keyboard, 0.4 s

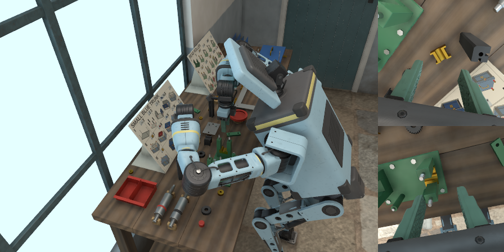R 108 893 1106, 0 100 1, 37 0 93, 46. L -68 936 1004, 0 100 -1, -99 0 -10, 52. Base. Camera 1083, -4 62 78, 100 7 0

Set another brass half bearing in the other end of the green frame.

R> d36 r8 w105 L> a4 f57 w18 e40 l1
